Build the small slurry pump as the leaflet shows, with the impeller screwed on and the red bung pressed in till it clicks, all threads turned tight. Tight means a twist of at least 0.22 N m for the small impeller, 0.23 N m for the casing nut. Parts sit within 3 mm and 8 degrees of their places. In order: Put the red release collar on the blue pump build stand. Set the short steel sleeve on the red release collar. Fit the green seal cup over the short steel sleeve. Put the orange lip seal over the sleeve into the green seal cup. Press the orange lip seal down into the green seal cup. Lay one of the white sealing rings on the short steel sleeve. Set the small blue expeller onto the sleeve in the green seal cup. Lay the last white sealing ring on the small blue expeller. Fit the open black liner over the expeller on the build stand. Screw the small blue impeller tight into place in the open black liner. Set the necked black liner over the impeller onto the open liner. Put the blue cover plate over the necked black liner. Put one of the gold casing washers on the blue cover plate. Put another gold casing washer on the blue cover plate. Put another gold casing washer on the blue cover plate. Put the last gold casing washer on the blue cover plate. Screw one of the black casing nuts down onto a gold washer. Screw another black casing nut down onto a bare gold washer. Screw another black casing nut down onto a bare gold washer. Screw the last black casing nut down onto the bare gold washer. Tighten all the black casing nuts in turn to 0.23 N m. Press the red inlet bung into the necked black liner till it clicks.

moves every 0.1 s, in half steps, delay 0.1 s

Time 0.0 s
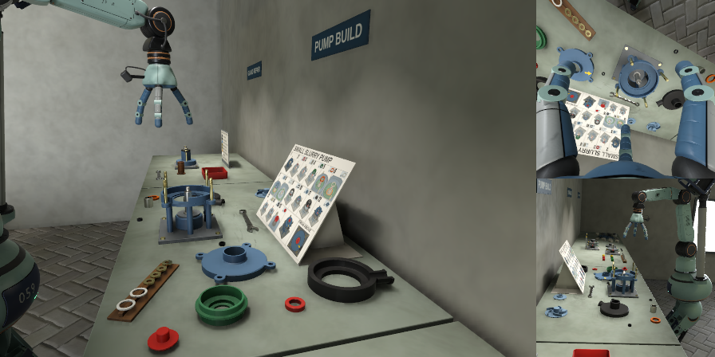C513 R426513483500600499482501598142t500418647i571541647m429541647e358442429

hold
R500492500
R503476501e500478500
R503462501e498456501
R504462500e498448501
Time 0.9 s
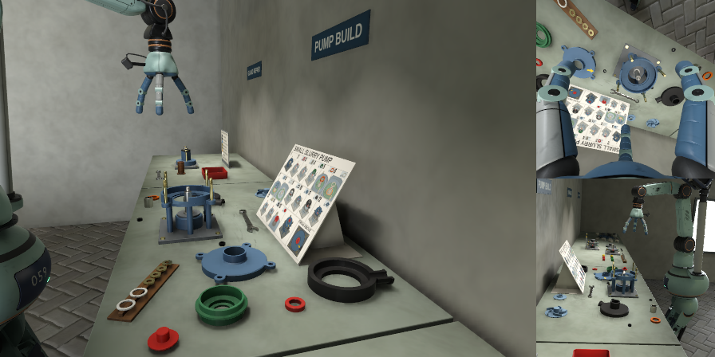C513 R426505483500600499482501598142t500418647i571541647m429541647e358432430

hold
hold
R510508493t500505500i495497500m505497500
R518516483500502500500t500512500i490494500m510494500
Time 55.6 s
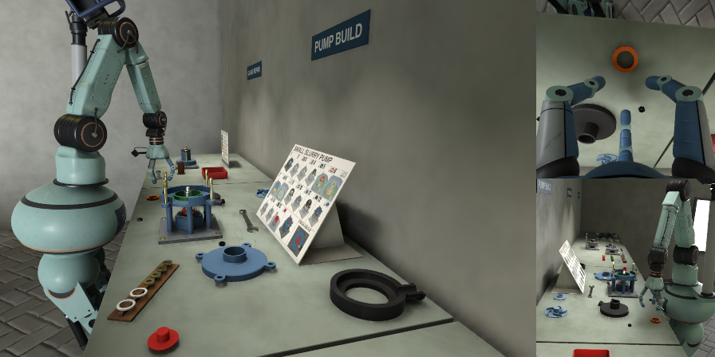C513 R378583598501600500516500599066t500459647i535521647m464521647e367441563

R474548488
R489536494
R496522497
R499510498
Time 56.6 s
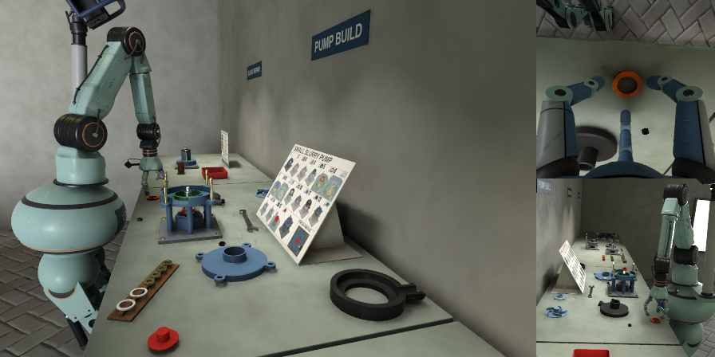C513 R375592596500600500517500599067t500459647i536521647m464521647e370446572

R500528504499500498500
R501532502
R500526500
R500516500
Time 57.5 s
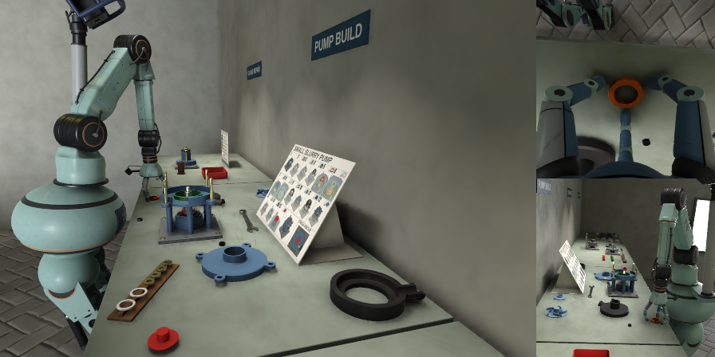C513 R374599597500600500517500599067t500459646i535521646m463521646e372451578

R501500502t500504500
R501496502t500505500i496497500m504498500
R501496502t500506500i496497500m505497500
Rt500505500i496497500m505497500
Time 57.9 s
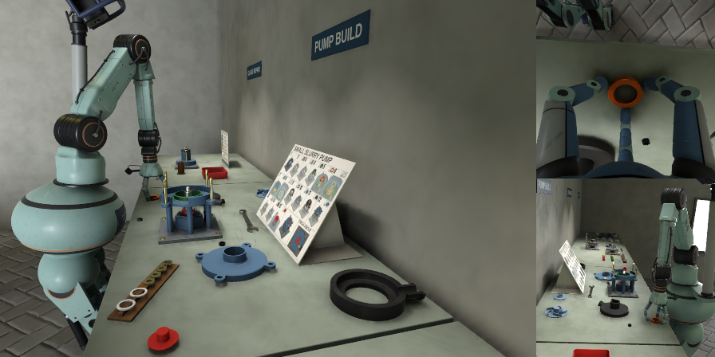C513 R374599597500600500517500599058t500464647i532519646m467519647e372451577

Rt500505500i496498500
Rt500505500i496498500m505497500
Rt500505500i496498500m505497500
Rt500501500i499499500m502499500
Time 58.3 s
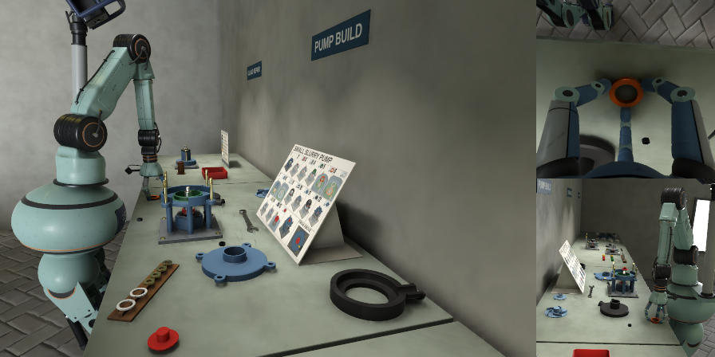C513 R374598597500600500517500599049t500469647i529517647m472516647e372450577

Rt500503499i495497499m505497498
Rt500507497i490494496m510494496
Rt500511496i486492495m513492495
Ri487493495
R500498500
R500494500t500509497
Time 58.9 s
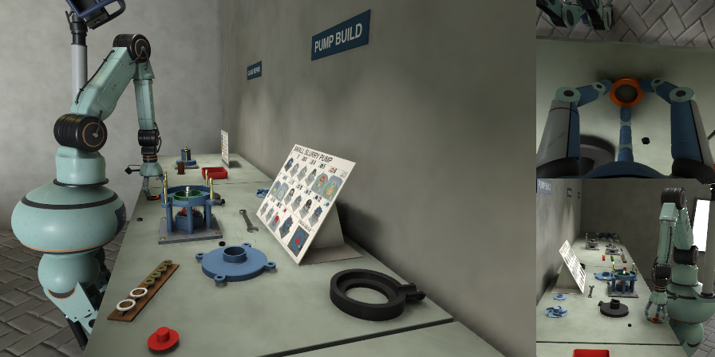C513 R374598597500600500517500599046t500470646i527516646m473516646e372450577

R502488499t500504499i494497498m506496498
R501478497
R503470496
R516458486
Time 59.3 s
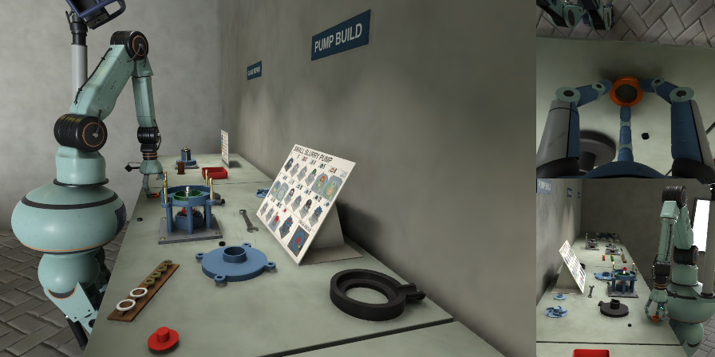C513 R375594597500600500517500599047t500469646i528516646m473516647e370447573

R530448475
R549444459
R562448449500502500500
R571454445
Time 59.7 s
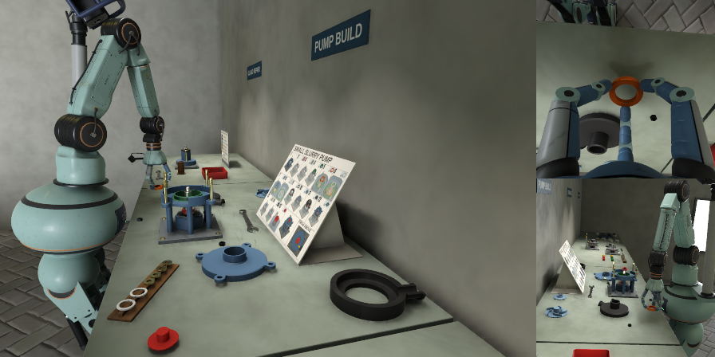C513 R385582588500600501518499598047t500469646i528516646m473516647e369439557

R574460441
R577462438497502499500
R578464435
R577466433499502498500
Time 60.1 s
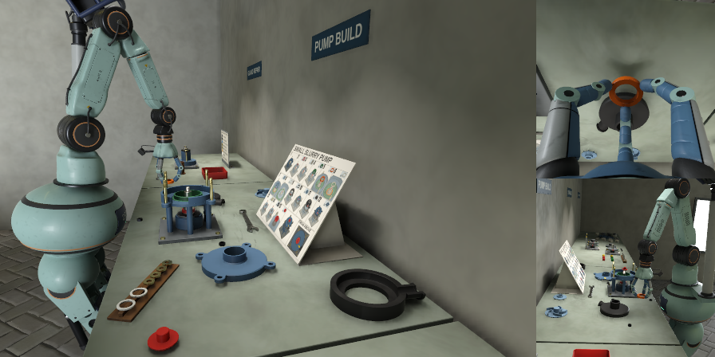C513 R401573575500600501519500598047t500469646i528516646m473515647e369436544

R572466431499502498500
R567466427
R562464425497502499500
R560464419
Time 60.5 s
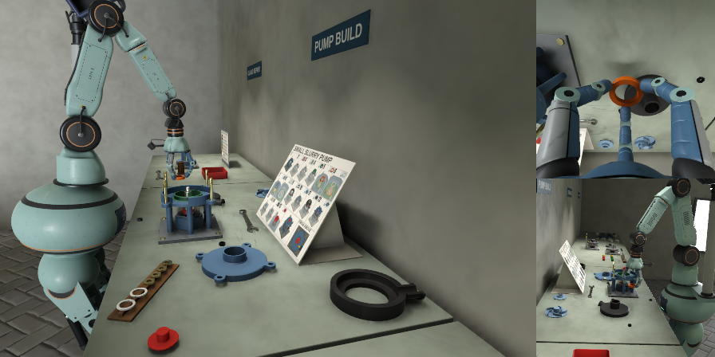C513 R415566559500600501520499598047t500469646i528516646m473515647e367434536

R553464416
R547464412496502497500
R542464410
R537464408497502499500
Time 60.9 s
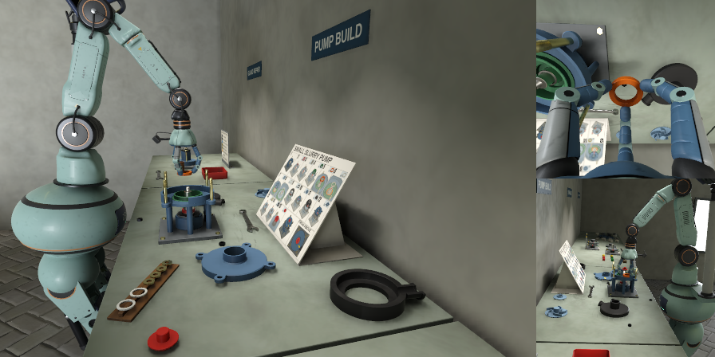C513 R425558540500600501521499598047t500469646i528516646m473515647e364433531

R531466406
R530472402497502499500i494496498m507497498
R528482403
R527504410
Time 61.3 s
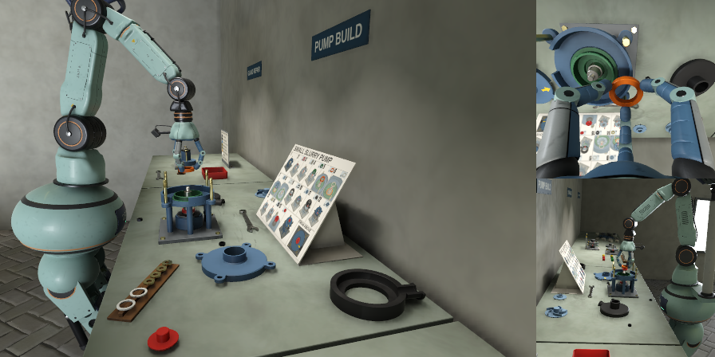C513 R432551520501600501522499597047t500469646i528516646m473516647e364433527

R525526420
R518542448496502502500
R509544476
R503536492
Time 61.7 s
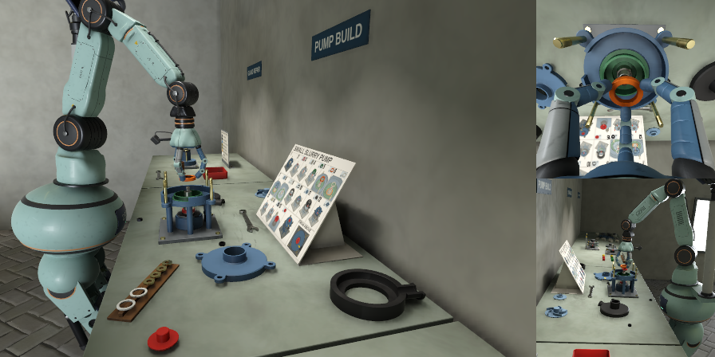C513 R435558508500600501523499597047t500469646i528515646m473516647e372435524

R499522498499500498500
R497510499
R499504498
hold
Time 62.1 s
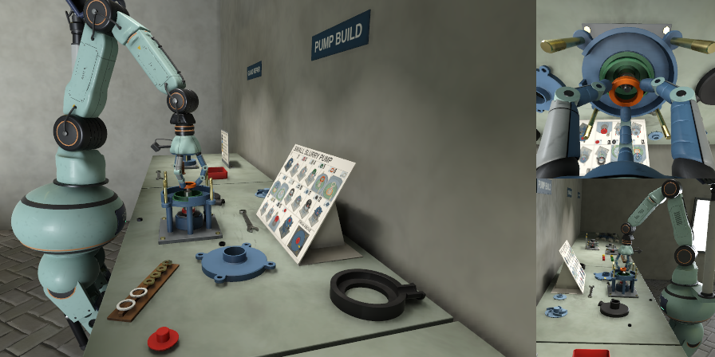C513 R435562508500600500523500597047t500469646i528515646m473516647e376436523

Rm506496498
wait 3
R499502503
R499506503
R499508503
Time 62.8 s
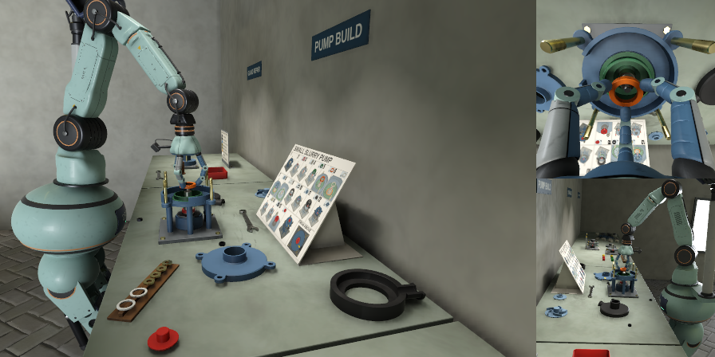C513 R435562508500600500523500597047t500469646i528515646m473516647e376436523

R498508501
R500510500
R500510500
R500508500
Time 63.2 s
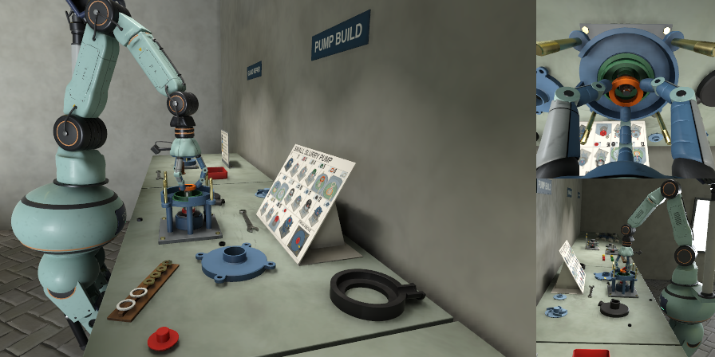C513 R435564508500600500523500597047t500469646i528515646m473516647e378437523

R500508500
R500508500
R500510500
R500510500
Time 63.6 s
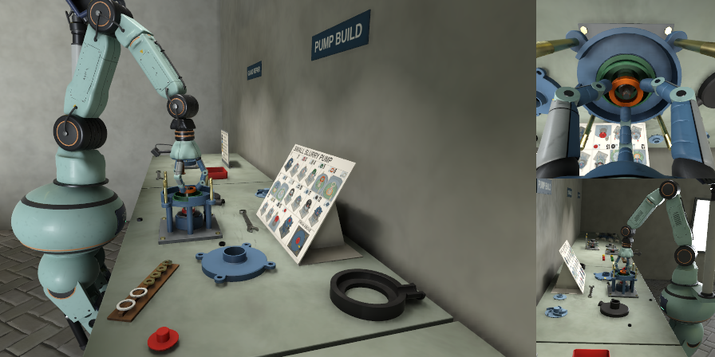C513 R435566508500600500523500597047t500469646i528515646m473516647e379437523

R500510500
R500508500
R500506500
R500504500
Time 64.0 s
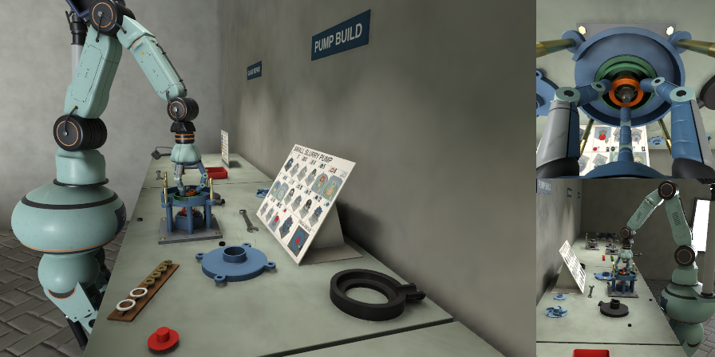C513 R435568508500600500523500597047t500469646i528515646m473516647e381438522

Rt500505498m505495498
hold
hold
Rt500503499i497498499m503498499
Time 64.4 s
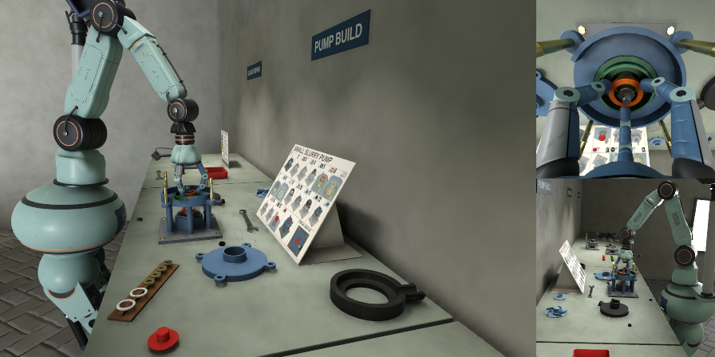C513 R435569508500600500523500597047t500469646i528516646m472515647e381438522

Rt500500501i501500500m500501500
Rt500498500i502501500m498502500
Rt500496500i504502500m497502500
Rt500494500i505503500m495503500
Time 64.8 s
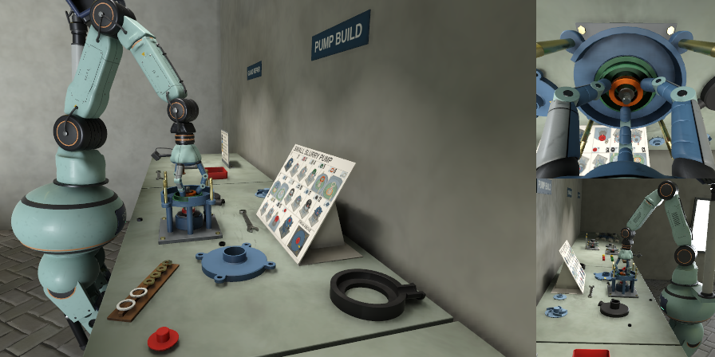C513 R435569508500600500523500597051t500467646i530516646m471517647e381438522

Rt500495500i503502500m496502500
hold
Ri500501500
Rt500498500
Rt500497500
R500498500
R500492500t500497501
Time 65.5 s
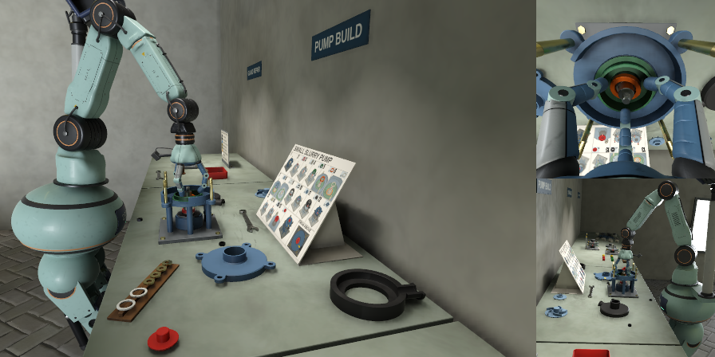C513 R435568508500600500523500597059t500463646i532519646m467519647e381438522

R500486500t500497501
R500480500t500499500
R500468500t500501500
R500454500
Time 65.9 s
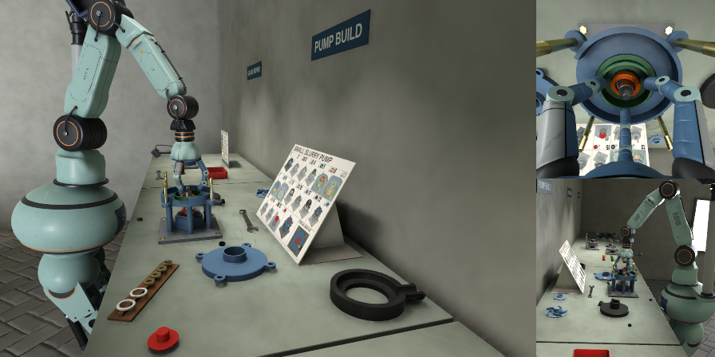C513 R435565508500600500523500597061t500461647i532519646m467519647e377437523

R500444500
R500442500t500501500
R500450500
R500464500
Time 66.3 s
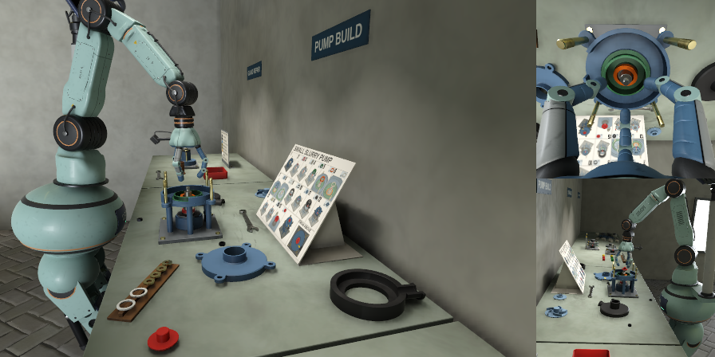C513 R435553508501600500523500597060t500462647i532519646m467519647e368434525

R500480500
hold
hold
R500500500
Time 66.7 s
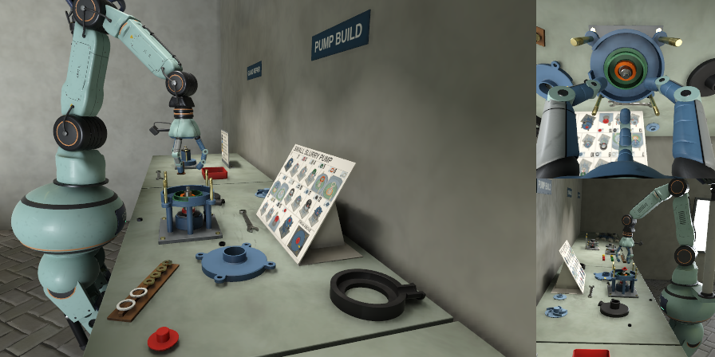C513 R435549508500600500523500597060t500462647i532519646m467519647e367433525

hold
Rt500498501i502501501m498501501
Rt500487503i511506503m489507503
Rt500473503i525514503m476515503
Rt500466501i533519500m467519500
Rt500470498i529517497m472516497
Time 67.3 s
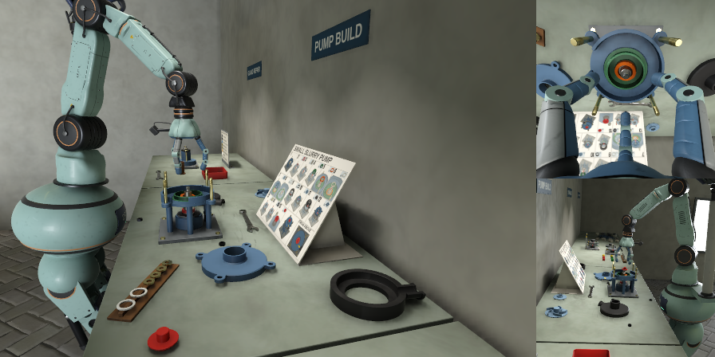C513 R435549508500600500523500597108t500438650i553531650m446531650e367433525

hold
Rt500490497
Rm497502499
hold
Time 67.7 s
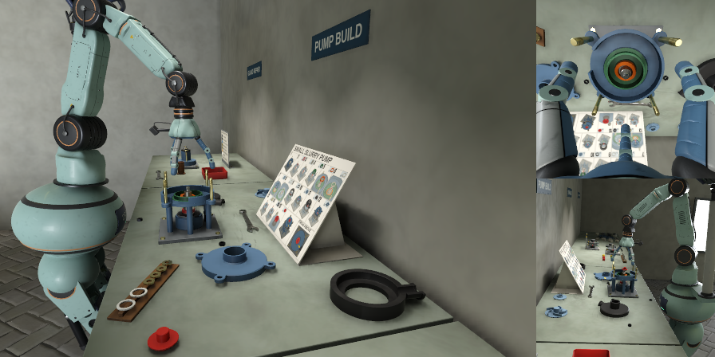C513 R435549508500600500523500597142t500419647i571541647m430540647e367433525

hold
R505502497t500506500i492495500m509495500
R510504493t500506500i491495500
R515510491500496500500t500505500i496498500m505497500
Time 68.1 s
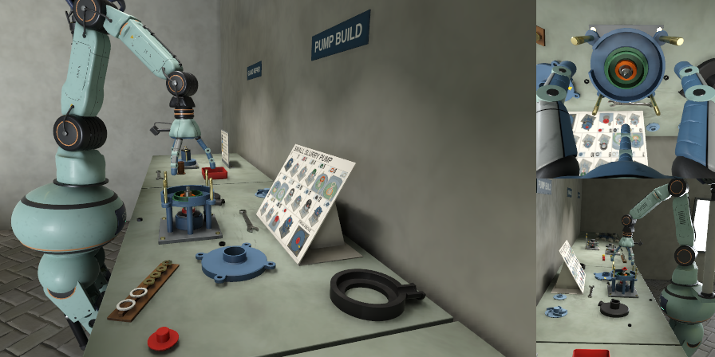C513 R436549507500600500523500597135t500423647i564537647m436537647e368434525

R520514486500488500500t500503500i498498500m502499500
R532526479500478500500t500503500i499499500m501500500
R539540475498470501500t500503500
R533556480498472501500t500500501m501500500
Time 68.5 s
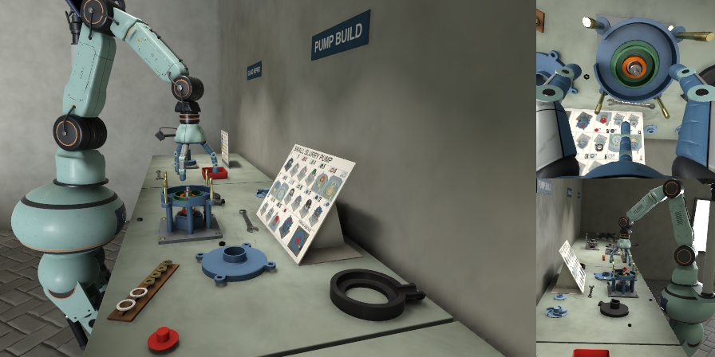C513 R442555503500600500508500600129t500427647i562536647m438536647e377437522

R518564487500478500500t500504501i494497501m506497501
R508552494499488498500t500502500i500500499m500500499
R502538499499496498500t500504500i496498501m503498501
R500526500t500499499i503502499m497501499
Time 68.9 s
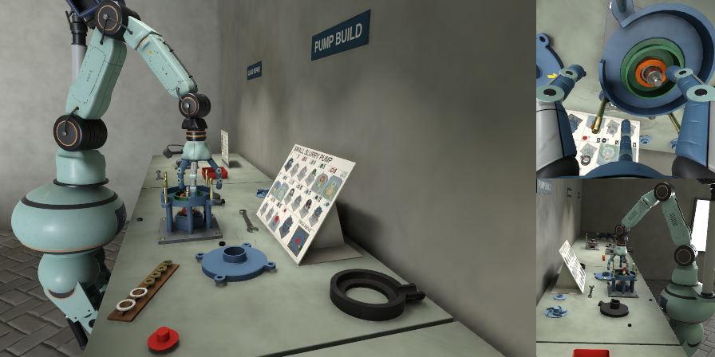C513 R445567502500600500497500600123t500429647i560534647m440535647e387441519

R500520500t500499499
hold
R498502501
hold
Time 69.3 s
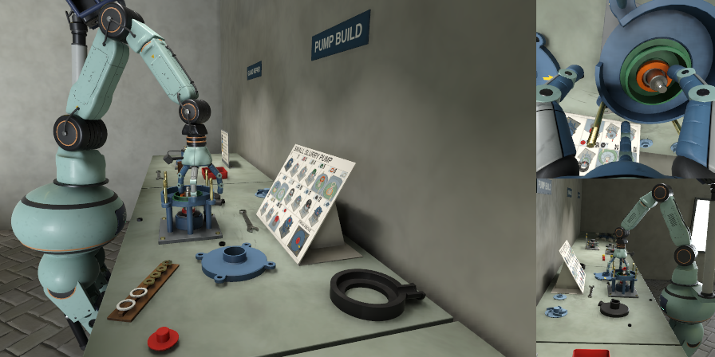C513 R445569502500600500498500600127t500428646i562536646m438536647e388442519

hold
R502512499
R502524499
R500524500
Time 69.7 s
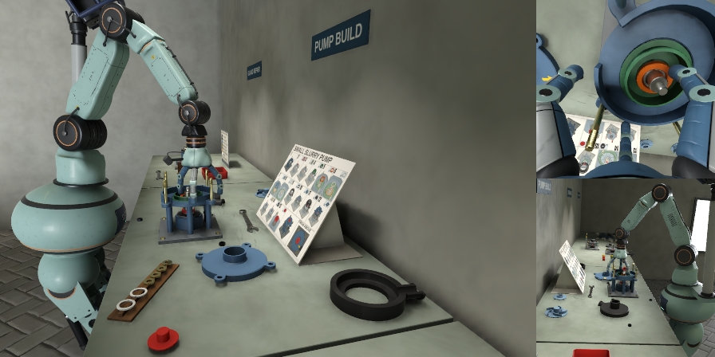C513 R444572502500600500498500600128t500428646i564537646m438536647e390443519

R500514500i498499501
R500492500
R500478496i497498502
R503482474i498499501
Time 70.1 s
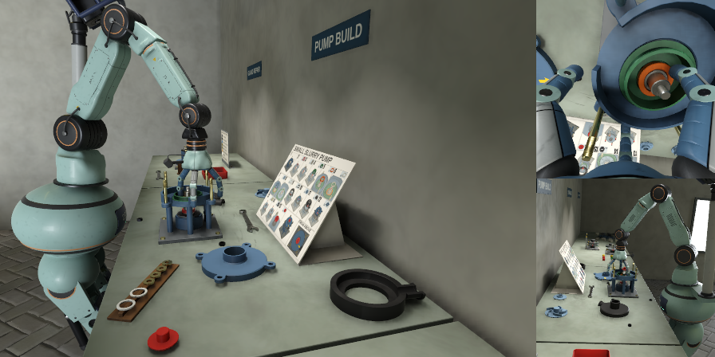C513 R444571501500600500498500600127t500428646i562536647m438536647e389443519

R509492454
R529498458
R550500475
R554500506i500500499
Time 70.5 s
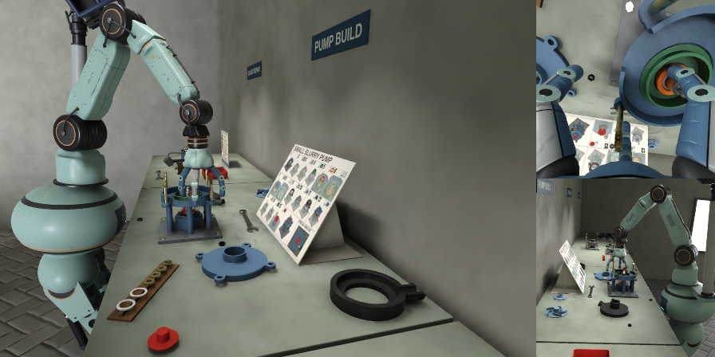C513 R450570493500600500498500600127t500428646i561536647m438536647e393445515

R545502530
R525512526i501500500
R509524509
R500522500
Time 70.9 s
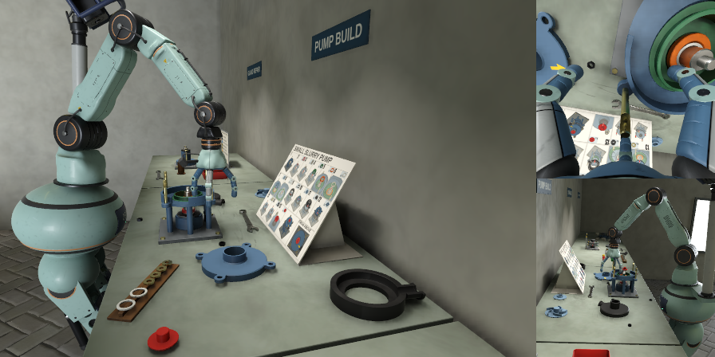C513 R457572498500600500498500600128t500428646i563536646m438536647e398448516

R499512498
R498494501
R498482505i499500500
R495482527
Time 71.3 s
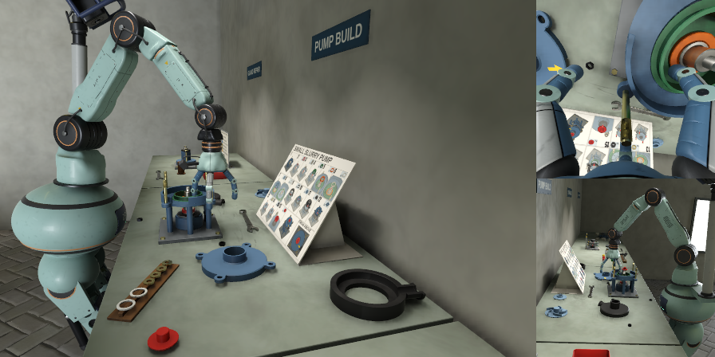C513 R457572498499600500498500600127t500428646i562536647m438536647e397448516

R489492547
R469500543
R450500525
R447500491
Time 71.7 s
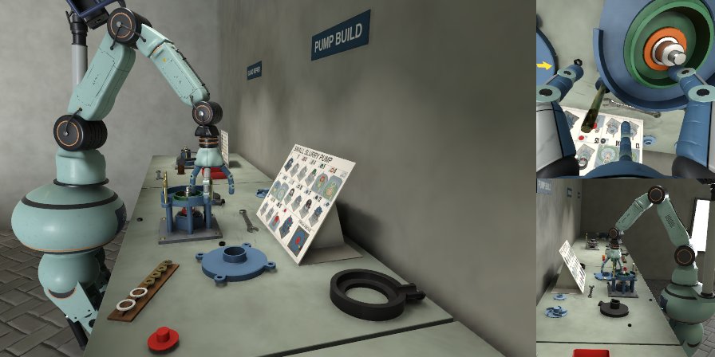C513 R450571506500600500498500600127t500428646i562536646m438536647e392444520

R455502470
R475512474
R493522490
R500520500
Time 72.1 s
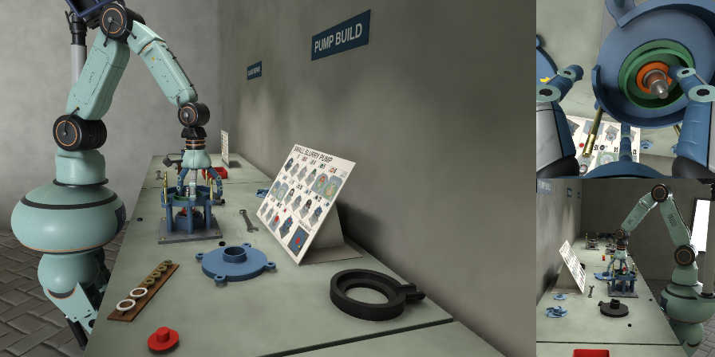C513 R444573502500600500498500600128t500428646i562536646m438536647e390443518

R501512502
R500494500i499499501
R500480496
R503482474
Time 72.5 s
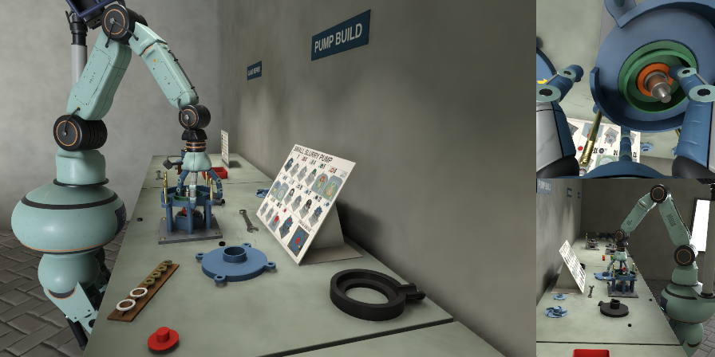C513 R444572501500600500498500600127t500428646i562536647m438536647e390443518

R511494453
R533500456
R553500476
R554500506
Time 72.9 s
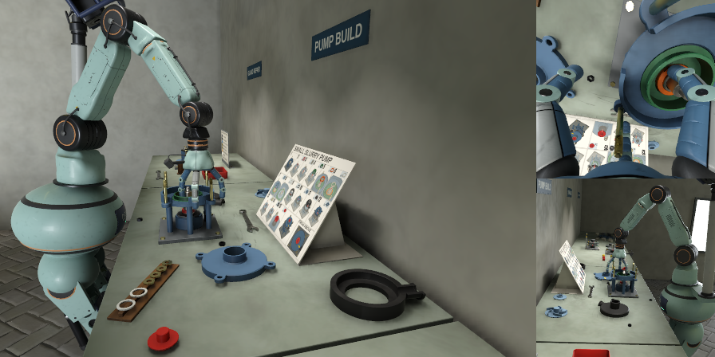C513 R451571493500600500498500600127t500428646i562536647m438536647e393446515

R545502530
R525510526
R507518510
R500516500
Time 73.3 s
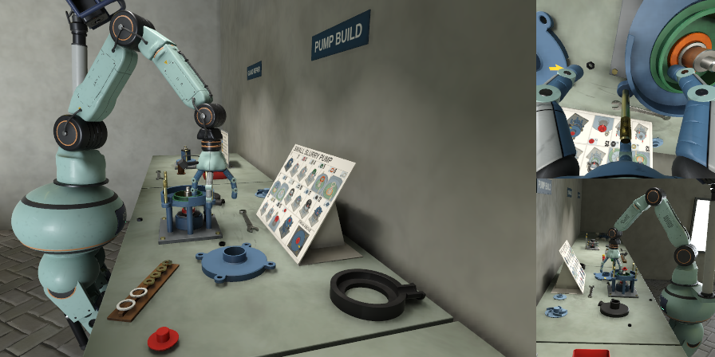C513 R457573498500600500498500600127t500428646i562536647m438536647e398448516

R500512500
R498498501
R498486505
R495486527
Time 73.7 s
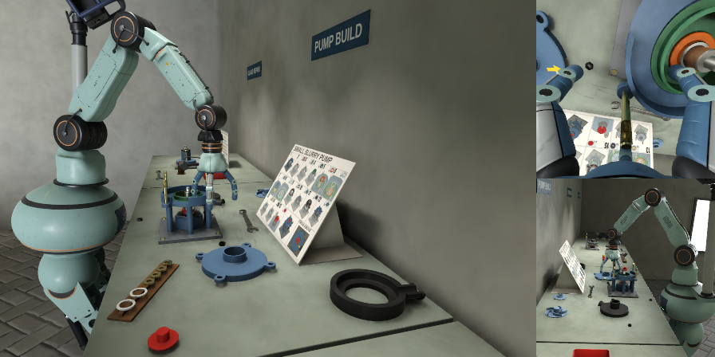C513 R457572498499600500498500600127t500428646i562536647m438536647e397448516

R489494547
R469498543
R451500523
R446500492
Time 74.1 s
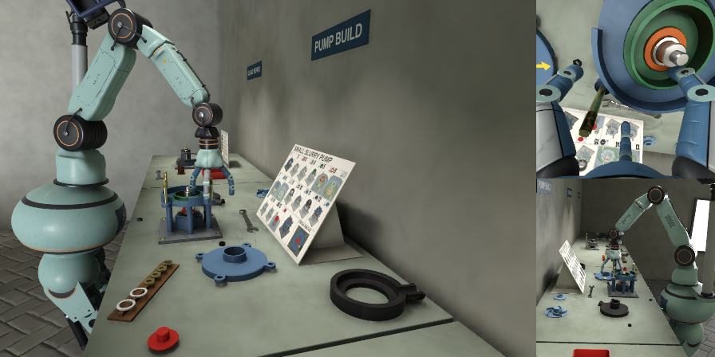C513 R451572506500600500498500600127t500428646i562535647m438536647e393444520

R453502471
R476510476
R493516490
R501516497
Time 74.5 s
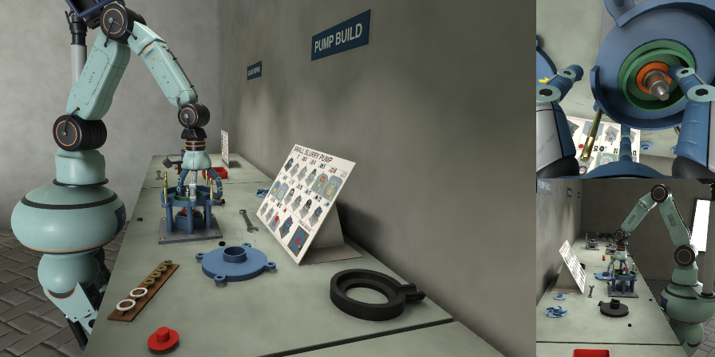C513 R444573502500600500498500600127t500428646i562536647m438536647e391443518

hold
R500494500i499500500
R501484497
R503486474
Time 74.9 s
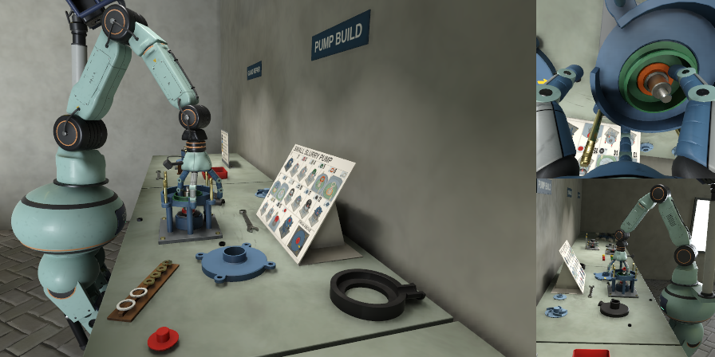C513 R444572501500600500498500600127t500428646i562536647m438536647e390443518

R511494453
R531500457
R551500476
R554500506
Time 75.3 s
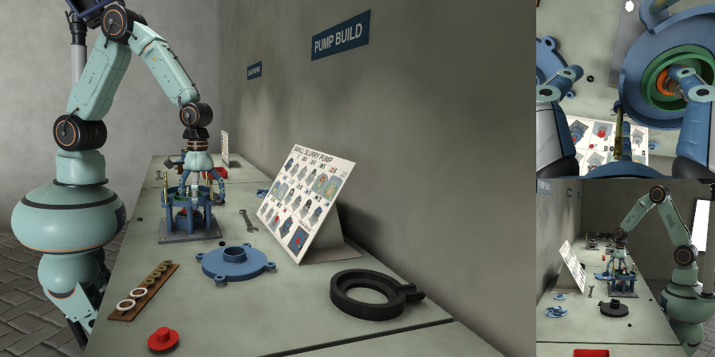C513 R451572493500600500498500600127t500428646i562536647m438536647e394446515

R543500531
R525500526
hold
hold
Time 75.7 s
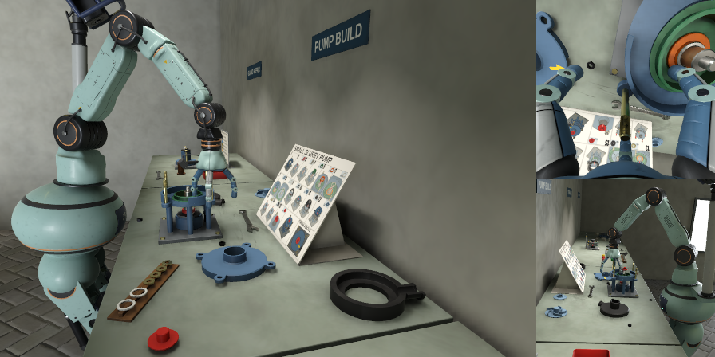C513 R457572498500600500498500600127t500428646i562536647m438536647e397448516

R500498500
R501500502
R500510500
R500518500
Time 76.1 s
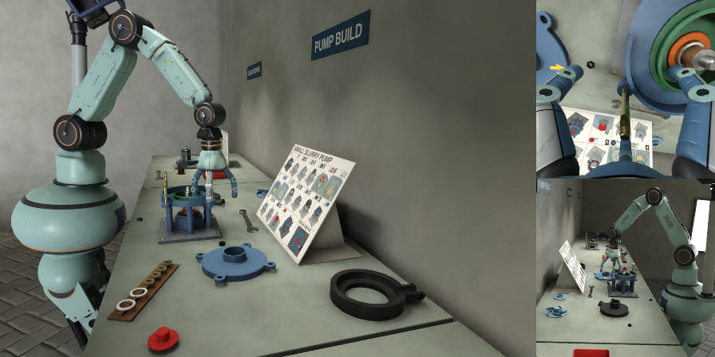C513 R457572498500600500498500600127t500428646i562536647m438536647e397448516

R500516500
R500508500
R500498500
R498486505
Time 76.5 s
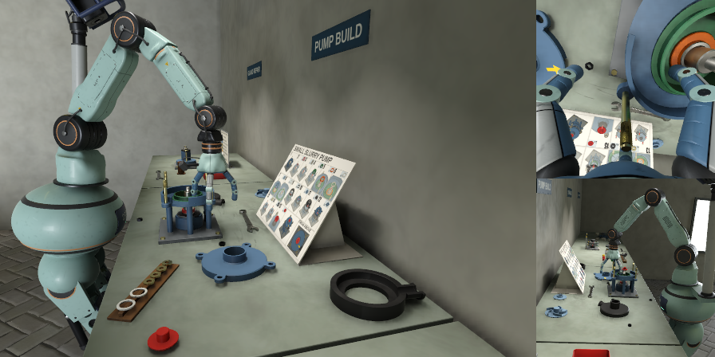C513 R457574497499600500498500600127t500428646i562536646m438536647e398449516

R495486527
R489492547
R469498543
R452500525
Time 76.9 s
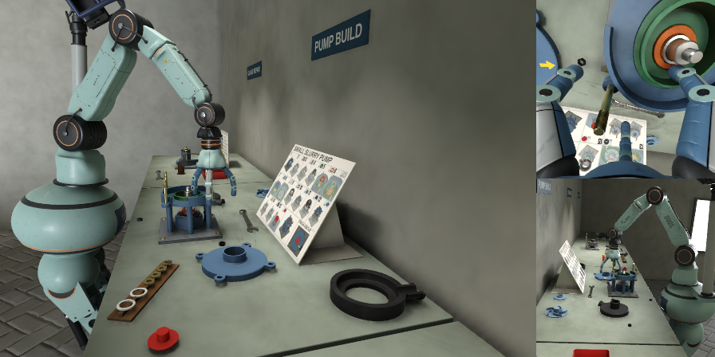C513 R453572505500600500498500600127t500428646i562536646m438536647e394446520

R448500493
R455502470
R473510475
R493516490
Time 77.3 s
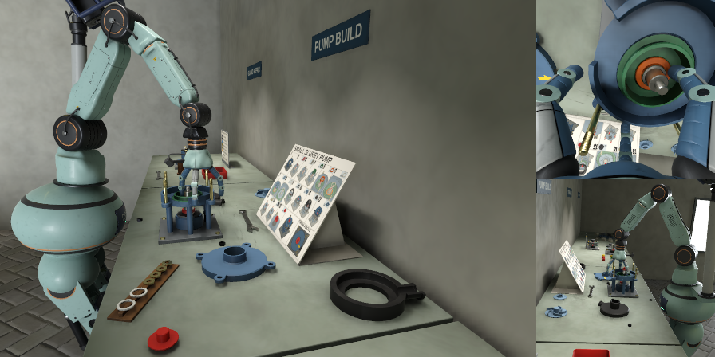C513 R444572502500600500498500600127t500428646i562536646m438536647e390443519

R502516499
hold
R500494500
R500480500
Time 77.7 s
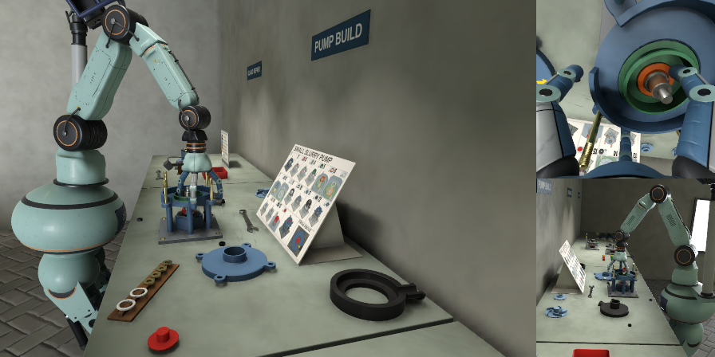C513 R444573502500600500498500600128t500428646i563536646m438536647e391444518

R500466500
R500458500
R498458501
R500464500
